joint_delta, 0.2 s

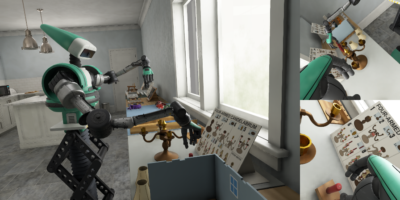R joints 45 36 -34 71 67 -65 -34, 591 -237 161, -1 -1 -100, 71 70 -1, 35, tips 15 22 124, 23 71 125, 6 71 125, -10 41 66, -21 39 60. L joints 79 75 -57 97 122 -93 -59, 411 309 417, 1 0 -100, -6 100 0, 41, tips 15 -19 124, 24 -75 126, 6 -75 125, -10 -40 66, -21 -39 60. Torso joints 359. Base. Camera 396 -1133 538, 2 99 -16, 100 -3 -8

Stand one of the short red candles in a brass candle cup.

R499482495467495521481498t500500500i500500500m500500500r500500500l500500500 L507551522471509466504501t500500500i500500500m500500500r500500499l500500500 B500500500
